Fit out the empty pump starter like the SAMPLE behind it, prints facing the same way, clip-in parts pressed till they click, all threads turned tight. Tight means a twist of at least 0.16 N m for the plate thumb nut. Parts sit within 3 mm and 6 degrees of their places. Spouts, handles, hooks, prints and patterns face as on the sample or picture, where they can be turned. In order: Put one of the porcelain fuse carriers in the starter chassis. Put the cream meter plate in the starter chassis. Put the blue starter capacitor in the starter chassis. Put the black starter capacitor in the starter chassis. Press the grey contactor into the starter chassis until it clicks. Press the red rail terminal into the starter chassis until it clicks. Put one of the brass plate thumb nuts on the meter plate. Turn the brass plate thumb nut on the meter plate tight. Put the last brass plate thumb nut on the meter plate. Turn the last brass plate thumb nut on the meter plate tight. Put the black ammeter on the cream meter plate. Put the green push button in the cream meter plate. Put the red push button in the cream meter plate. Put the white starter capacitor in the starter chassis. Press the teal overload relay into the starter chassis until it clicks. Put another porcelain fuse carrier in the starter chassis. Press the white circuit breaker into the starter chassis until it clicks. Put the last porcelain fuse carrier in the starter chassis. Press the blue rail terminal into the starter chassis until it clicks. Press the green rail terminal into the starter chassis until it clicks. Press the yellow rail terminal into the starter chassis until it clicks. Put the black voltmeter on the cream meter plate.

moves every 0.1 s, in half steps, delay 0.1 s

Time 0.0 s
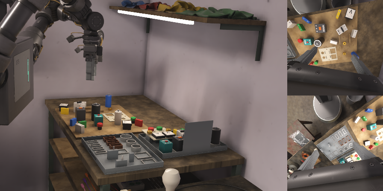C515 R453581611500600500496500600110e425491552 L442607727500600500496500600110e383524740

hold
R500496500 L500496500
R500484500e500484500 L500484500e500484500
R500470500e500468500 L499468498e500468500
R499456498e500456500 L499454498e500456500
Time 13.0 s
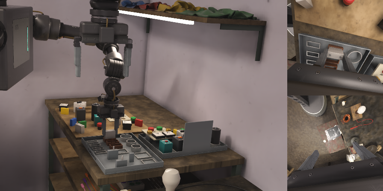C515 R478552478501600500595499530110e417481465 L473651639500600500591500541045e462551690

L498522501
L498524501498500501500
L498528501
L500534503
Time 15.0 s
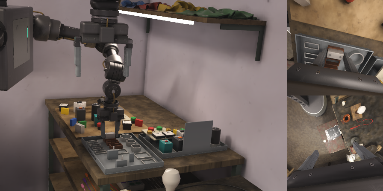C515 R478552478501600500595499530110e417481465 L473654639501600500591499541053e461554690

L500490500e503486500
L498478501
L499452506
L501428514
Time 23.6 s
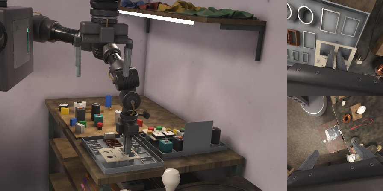C515 R478552478501600500595499530110e417481465 L494650586500600501540500409009e463550630

hold
hold
L500502500500500500510
L500500500500500500509
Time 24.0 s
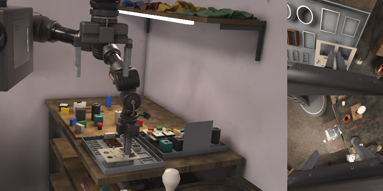C515 R478552478501600500595499530110e417481465 L494650586500600500540500409009e463551630

L500498500
hold
L500496500
L500496500
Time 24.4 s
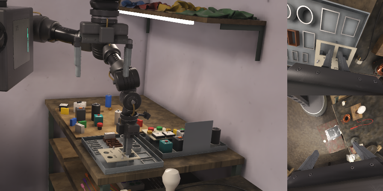C515 R478552478501600500595499530110e417481465 L494650586500600500540500409018e463551630

L500490500
L500480503
L498456514500498500500
L494436532500494500500
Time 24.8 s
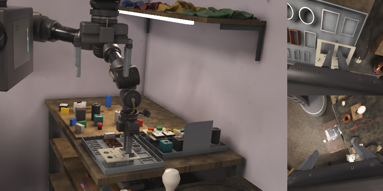C515 R478552478501600500595499530110e417481465 L494647586500600500540500409018e463549630

L489432561500486500500
L483444590500480500533
L478468614500474500500
L476488628501472502500
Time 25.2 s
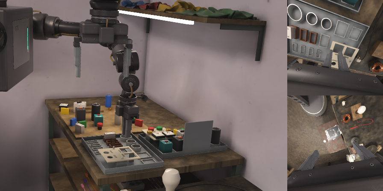C515 R478552478501600500595499530110e417481465 L492634599501600500550500413022e467539646

L475498632501470502500
L475500629500470503500
L473500631498470501500e477494632
L475500632500470500500
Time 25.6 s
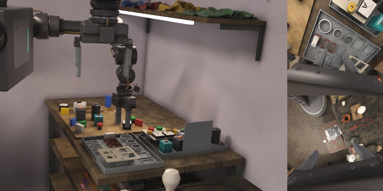C515 R478552478501600500595500530110e417481465 L487634626500600500567500426051e467538673

L475500632500470500500
L475500629501470502500
L476500631501470502500
L476500628501470502500e441496605
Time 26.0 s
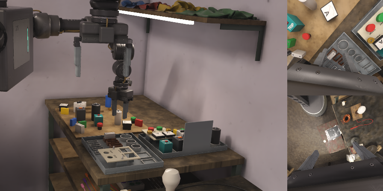C515 R478552478501600500595499530110e417481465 L482634653500600500581500442051e459538699

L475500629500470500500e433492601
L475500629500472500500e428492594
L476500631500472500500
L475500632500470500500
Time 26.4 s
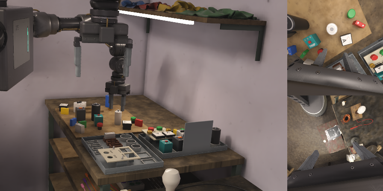C515 R478552478501600500595499530110e417481465 L476634679500600500592500460051e445537720

L476500631500470500500
L476500631501470502500
L476500631501470502500
L473500631502470499500e427496545
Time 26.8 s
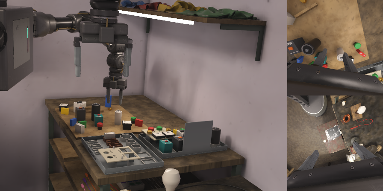C515 R478552478501600500595499530110e417481465 L472634706500600500598500480051e429537735

L475500629502470499500
L475500629500470500500
L475500632500470500500
L476500631500470500500
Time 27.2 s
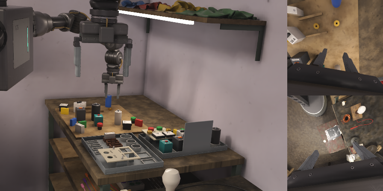C515 R478552478501600500595499530110e417481465 L467634729500600500600500499051e415537743

L476500628503472500500
L478500624503472500500
L479500608502476499500
L485498589500480500500
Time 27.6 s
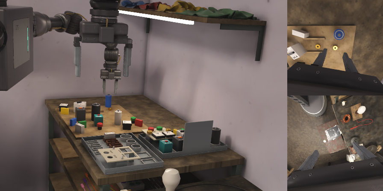C515 R478552478501600500595499530110e417481465 L462634756500600500598500519051e408539747

L491500557500486500500
L496500528
L499500508503498500500
hold
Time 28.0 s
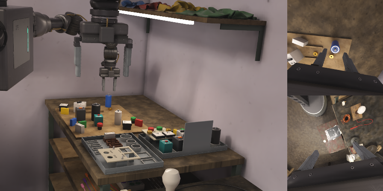C515 R478552478501600500595499530110e417481465 L459634769500600499596500529051e408540746

hold
hold
hold
L500506500
L500516500
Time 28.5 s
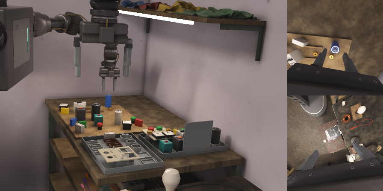C515 R478552478501600500595499530110e417481465 L459634769500600500596500530051e408540746

L500536500e511510494
L500552500
L501554502
L501544502
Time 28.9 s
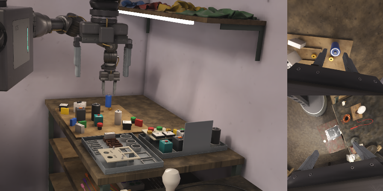C515 R478552478501600500595499530110e417481465 L459639769500600500596500530051e410543745

L500528500
L499512498500500500471
L499502498
L500500500
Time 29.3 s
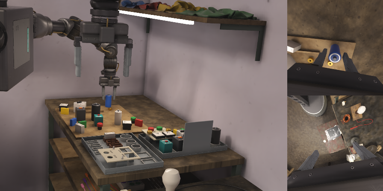C515 R478552478501600500595499530110e417481465 L460647769500600500596500530051e412546744

hold
hold
hold
hold
L500492500
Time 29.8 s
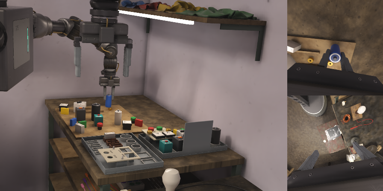C515 R478552478501600500595499530110e417481465 L460647769500600500596500529033e412546744

L500480497
L503452488499502498500
L506426475500506500500
L515410444500512500500
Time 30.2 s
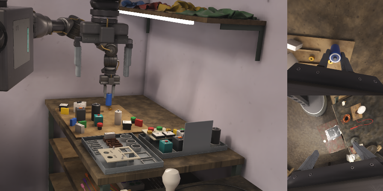C515 R478552478500600500595500530110e417481465 L460643768500600500596500529033e411544745

L523412415500518500500
L531436389500524500500e503464498
L536464375498528501500
L539486365498530501500
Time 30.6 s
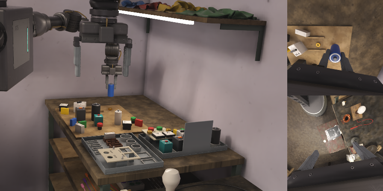C515 R478551478501600500595499530110e417481465 L463628756501600500598499520033e407536746

L538496368498530501500
L538500368498530501500
L537500367500530500500e570490460
L536500365500530500500e573488455
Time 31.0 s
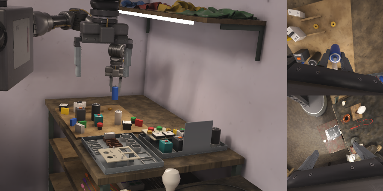C515 R478552478501600500595500530110e417481465 L472625727500600500600500497033e418534742

L537500369498530501500e577492447
L540500367497530500500e582494436
L537502369500530500500
L537498369500530500500
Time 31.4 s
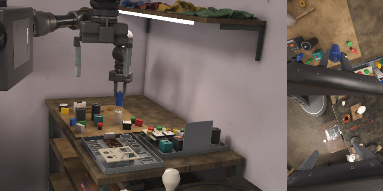C515 R478552478501600500595499530110e417481465 L480625700500600500597500476033e434532731

L535498368500530500500
L535500371497528500500
L538498368497530500500e568494401
L538498368500530500500
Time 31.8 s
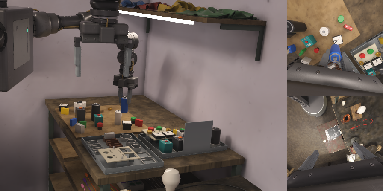C515 R478552478501600500595500530110e417481465 L486625677500600501591501458033e449532714

L538498371502530499500
L535502368499530498500
L535510371499528498500
L536530375500528500500
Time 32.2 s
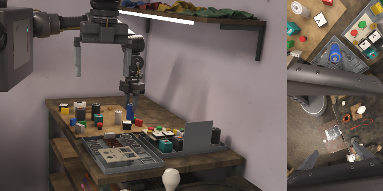C515 R478552478501600500595500530110e417481465 L494625650500600501580501440033e462532691

L535550381500526500500
L528566404499522498500
L519568433499516498500
L509552466
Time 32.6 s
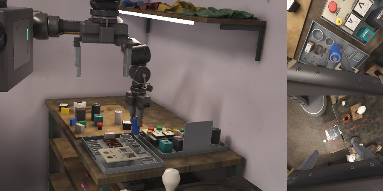C515 R478552478501600500595499530110e417481465 L502634622499600500566501425033e468539666

L504530489e502518476
L501512502e498502497
hold
hold
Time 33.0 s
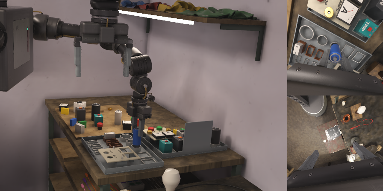C515 R478552478501600500595500530110e417481465 L503641618500600500563500422033e468544659

hold
L501498502500502500500
hold
hold
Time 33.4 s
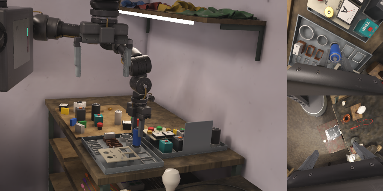C515 R478552478501600500595500530110e417481465 L503642617500600500563500422033e468544659

hold
L497502500
L497506500
L497508500
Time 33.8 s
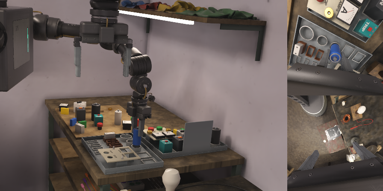C515 R478552478501600500595499530110e417481465 L503642618500600500562500422033e468544659

L500508500
L500508500
L500510500
L498514501
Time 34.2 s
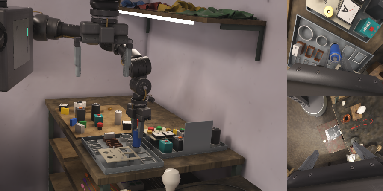C515 R478552478501600500595499530110e417481465 L503643618500600500563500422033e468545659

L498518501
L499522498
L499524498
L499524498
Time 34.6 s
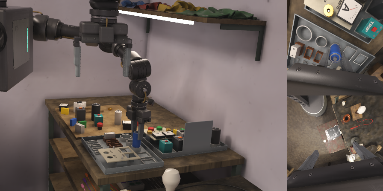C515 R478552478501600500595499530110e417481465 L503646618500600500563500422033e468547658

L500524500
L500526500
L498530501
L498538501
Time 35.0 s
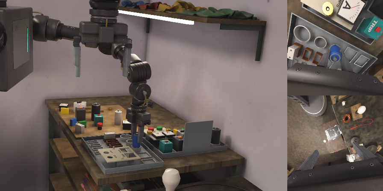C515 R477551478501600500595499530110e417481465 L503648618500600500563500422033e467549657

L498544501
L498546501
hold
hold
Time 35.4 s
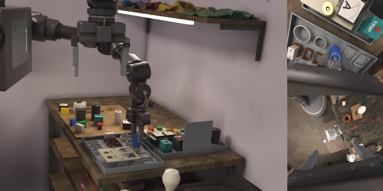C515 R476551478501600500595499530110e417481465 L503648618500600500563500422033e467550657

L498528501
L500512500
L500504500
L500502500500500500510
L500500500
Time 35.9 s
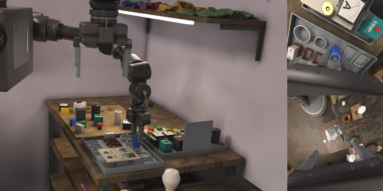C515 R478552478501600500595499530110e417481465 L503648618500600500563500422033e467549658

hold
hold
hold
L500498500
L500496500
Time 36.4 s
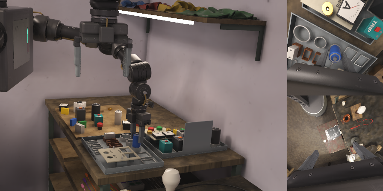C515 R478552478501600500595499530110e417481465 L503648618500600500563500422043e467549658

L500488500
L498478501
L496454505
L492432513500498500500
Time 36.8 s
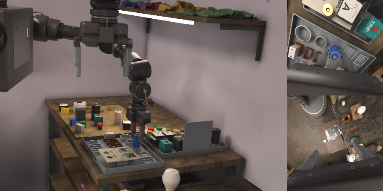C515 R478552478501600500595499530110e417481465 L503646618500600500563500422043e468548659

L480426533500494500500
L463436558501492502518e495444579
L447458585500490503500
L437482603498486501500
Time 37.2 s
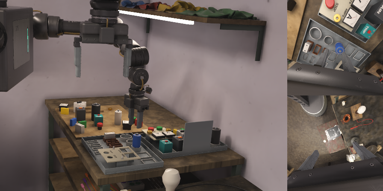C515 R478552478500600500595500530110e417481465 L499632624501600500565500424043e467537669

L430496616500484500500
L428500617500484500500
L427500615501484502500
L428500614500484503500e440494616
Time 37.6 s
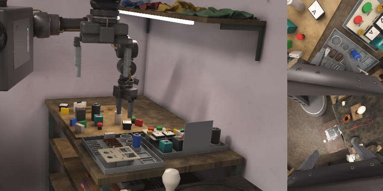C515 R478552478500600500595500530110e417481465 L486630646501600500572499431061e460535695

L428500614501484502500e431492615
L428500614501486502500e424496608
L428500614501486502500e416496604
L428500614500484500500
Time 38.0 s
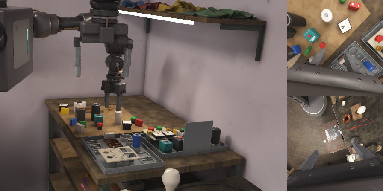C515 R478552478501600500595499530110e417481465 L471630669500600500580500439061e447534718

L428502614500484500500
L429502611501484502500
L440500596501488502500
L450500580500490500500
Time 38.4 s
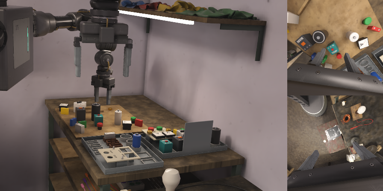C515 R478552478501600500595500530110e417481465 L458630689500600500585499447061e426535737

L470500550500494500500
L485500526501496502500
L496500508
hold
